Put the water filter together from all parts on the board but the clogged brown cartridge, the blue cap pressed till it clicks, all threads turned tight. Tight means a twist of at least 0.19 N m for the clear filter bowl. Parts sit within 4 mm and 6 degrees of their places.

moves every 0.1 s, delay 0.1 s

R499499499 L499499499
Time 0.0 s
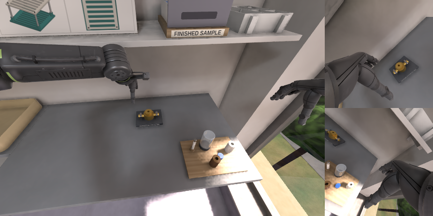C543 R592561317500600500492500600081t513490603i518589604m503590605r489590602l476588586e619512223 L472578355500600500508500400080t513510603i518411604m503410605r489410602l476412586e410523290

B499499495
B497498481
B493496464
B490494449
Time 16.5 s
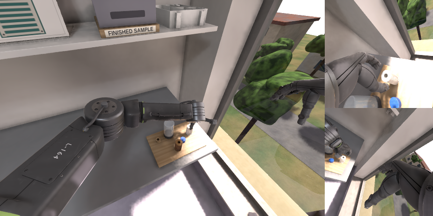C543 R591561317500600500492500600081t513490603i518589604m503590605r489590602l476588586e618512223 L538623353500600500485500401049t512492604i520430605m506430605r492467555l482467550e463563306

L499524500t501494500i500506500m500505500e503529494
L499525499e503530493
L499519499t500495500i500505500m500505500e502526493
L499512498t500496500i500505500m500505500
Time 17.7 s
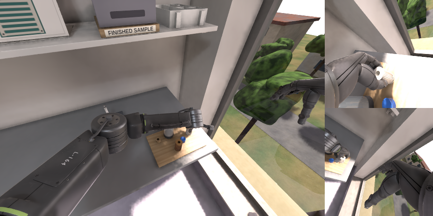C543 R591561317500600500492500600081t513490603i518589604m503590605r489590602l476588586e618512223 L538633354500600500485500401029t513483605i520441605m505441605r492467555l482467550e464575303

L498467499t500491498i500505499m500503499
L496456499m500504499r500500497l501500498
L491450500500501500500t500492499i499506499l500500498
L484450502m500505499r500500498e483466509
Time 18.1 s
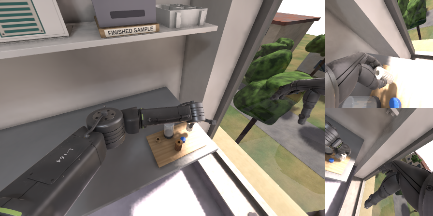C543 R591561317500600500492500600081t513490603i518589604m503590605r489590602l476588586e618512223 L537622354500600500485500401027t513481604i520442605m505441605r492467553l483467547e462571305

L475453504500503500500t501490499r500500498l500500498e474462509
L466457506500504500500t502488498r500500498e467457508
L456462507500505500500t502487497i499506498m500505498r500500498l501499498e459463505
L447466510500505500500r500499498e451470500
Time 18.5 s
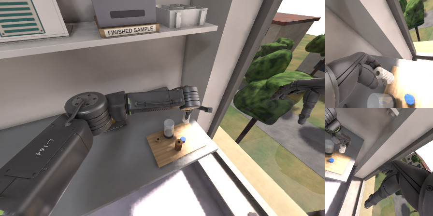C543 R591561317500600500492500600081t513490603i518589604m503590605r489590602l476588586e618512223 L529607355500600501482501402026t513481605i520442606m505442605r492467550l482467545e454559308

L440470511499506500500t501488497l500499498
L435475512499506500500
L433480512499507500500
L431484513500507500500r500499499l500499499
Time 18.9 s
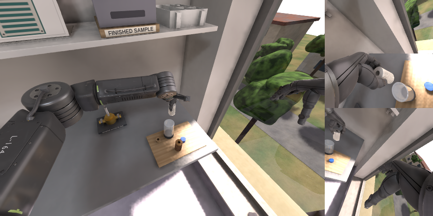C543 R592561317500600500492500600081t513490603i518589604m503590605r489590602l476588586e619512223 L510598359500600500475500403026t513481605i520442605m505442605r492466549l482466543e436551307

L431487513500507500500e447497482
L430490513500506500500e449501479
L430492513500506500500
L430495513500506500500t500488497r500499499
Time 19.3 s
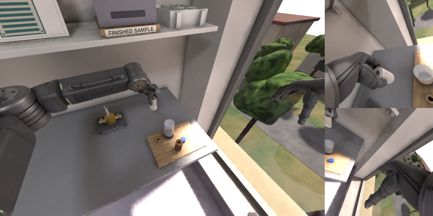C543 R592561317500600500492500600081t513490603i518589604m503590605r489590602l476588586e619513223 L487594363501600500468500405026t513481605i520442605m505442605r492465548l482465543e417550301

L430497513500507501500
L429499513500506501500
L430501513500506501500
L430502513500505500500
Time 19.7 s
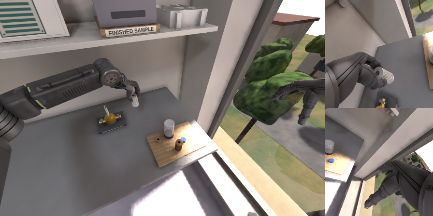C543 R592561317500600500492500600081t513490603i518589604m503590605r489590602l476588586e619513223 L464593368500600500461500408026t512481604i520442605m505442605r492464547l482465543e404552293

L430504513500505500500
L430506513500505500500e483506484
L433508512500505500500e488504489
L439508511
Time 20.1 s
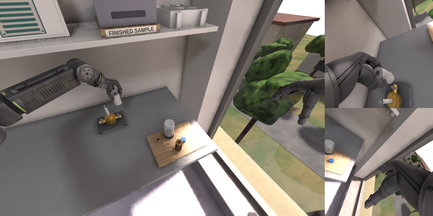C543 R592561317500600500492500600081t513490603i518589604m503590605r489590602l476588586e619513223 L441595372500600500455500411026t512481604i520442605m505442605r492464547l482465543e397555286

L451508509501502501500
L465506506
L479504503500501501500
L488502501
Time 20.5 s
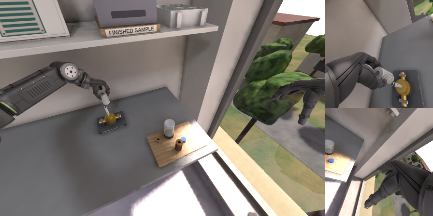C543 R592561317500600500492500600081t513490603i518589604m503590605r489590602l476588586e619512223 L426597375500600500453500412026t512481604i520442605m505442605r492464547l482465543e394556284

hold
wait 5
L501500499
hold
hold
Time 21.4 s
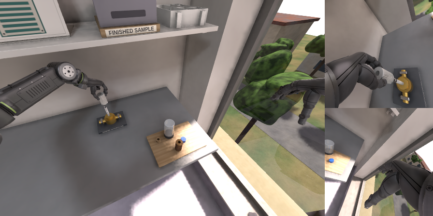C543 R592561317500600500492500600081t513490603i518589604m503590605r489590602l476588586e619512223 L423598376500600499452499412026t512481604i520442605m505442605r492464547l482465543e394556284

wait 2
L500499496
L501499494
L501500492
L501501492500500501500
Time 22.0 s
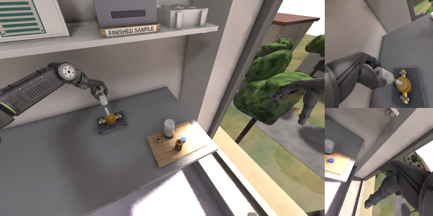C543 R592561317500600500492500600081t513490603i518589604m503590605r489590602l476588586e619512223 L424598375500600499453499412026t512481604i520442605m505442605r492464547l482465543e394556283

L501502492
L501504494t502488497
L501506496
L500507497
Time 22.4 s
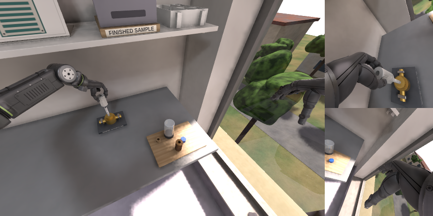C543 R592561317500600500492500600081t513490603i518589604m503590605r489590602l476588586e619512223 L424599373499600499453499412026t512481604i520442605m505442605r492464547l482465543e393557282

L500506498
hold
hold
hold
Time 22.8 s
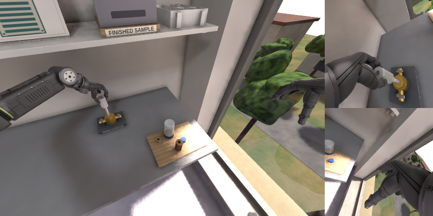C543 R592561317500600500492500600081t513490603i518589604m503590605r489590602l476588586e619512223 L424601372499600499453499412026t513481604i520442605m505442605r492464547l482465543e392558281

L500510499500500501500
L500521499
L501532499
L501537499
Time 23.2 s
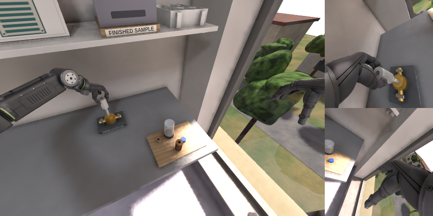C543 R592561317500600500492500600081t513490603i518589604m503590605r489590602l476588586e619513223 L424604373498600499453498412026t513481604i520442605m505442605r492464547l482465543e393559282

L501535498
L500530498t500491498i500504499m500504499e503509502
L500521498t500497500i500501500m500501500e503507503
L500512499t500501500i500499500m500499500e502503501
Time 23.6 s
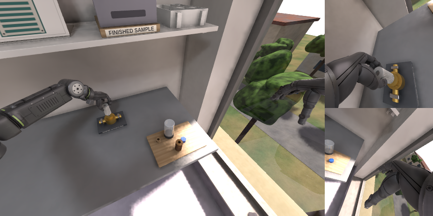C543 R592561317500600500492500600081t513490603i518589604m503590605r489590602l476588586e619512223 L425616372498600499453498412026t513481604i520442605m505442605r492464547l482465543e394563282

Lt500501500m500499500
Lt500502500i500498500m500498500
L500500499t500502500i500497500m500497500
Lt500505500i500494500m500494500r500501501l500501501
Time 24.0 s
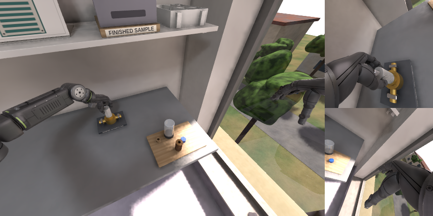C543 R592561317500600500492500600081t513490603i518589604m503590605r489590602l476588586e619512223 L424619372498600499453498412030t513483604i520441605m506440605r492464547l482465543e394564282

Lt500505500i500493500m500493500r500502503
Lr500501505l500501503
Lr500501504l500501503
Ll501501505
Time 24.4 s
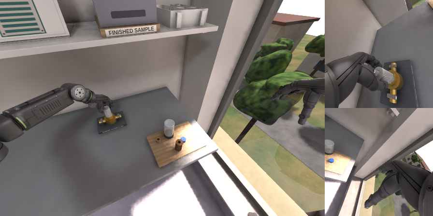C543 R592561317500600500492500600081t513490603i518589604m503590605r489590602l476588586e619512223 L424619372498600499453498412042t513488604i520434605m506433605r492466550l482466544e394564282

L500493499t500499500i500501500m500501500r500500502
L500481499t500499500r500500502l500500503
L500465499
L500449499r500500502l500500501
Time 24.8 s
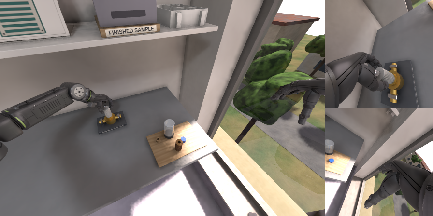C543 R592561317500600500492500600081t513490603i518589604m503590605r489590602l476588586e619512223 L425617372498600499453498412042t513488604i520433605m506433605r492466553l482467549e394563282

L500443499
L500446498
L504459497
L511475495500501500500
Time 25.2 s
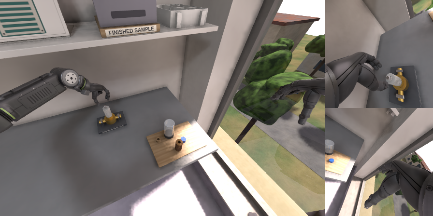C543 R592561317500600500492500600081t513490603i518589604m503590605r489590602l476588586e619512223 L425600372498600500453499412041t513488604i520434605m506434605r492466555l482467550e392557282

L524487491500504500500e501491502
L540494486500508500500
L553498482500513499500
L561499479500517499500
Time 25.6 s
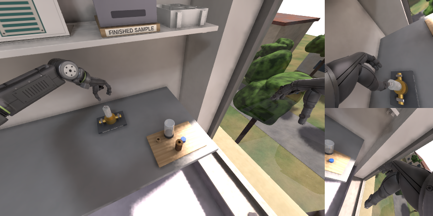C543 R592561317500600500492500600081t513490603i518589604m503590605r489590602l476588586e619512223 L431594370498600500449498414041t513488604i520434605m506434605r492466555l482467550e393554282

L565500478500521499500
L567501477500524499500
L567502477500527499500
L566503477500528500500e524502521
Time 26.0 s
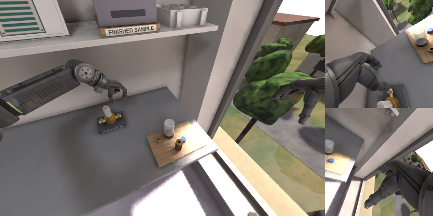C543 R592561317500600500492500600081t513490603i518589604m503590605r489590602l476588586e619512223 L452593364498600500432499427041t513488604i520434605m506434605r492466555l482467550e396555286

L566504477499530500500
L566505477500531499500
L566507477500532499500
L566509477500532499500
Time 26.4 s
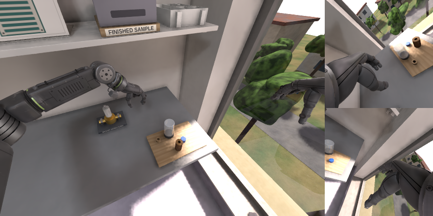C543 R592561317500600500492500600081t513490603i518589604m503590605r489590602l476588586e619512223 L475595357498600500411498454041t513488604i520434605m506434605r492466555l482467550e405556293

L565512477499533499500
L565515477499533499500e551513522
L563518478500533499500e553511519
L560521479500532499500
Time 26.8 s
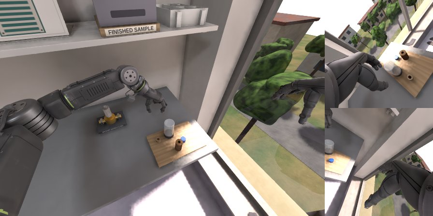C543 R592561317500600500492500600081t513490603i518589604m503590605r489590602l476588586e619512223 L497599350499600500401499490041t513488604i520434605m506434605r492466555l482467550e419560301

L554524480500530499500
L548527482500527499500
L541531484500523499500e550510506
L535534487500520500500e547510502
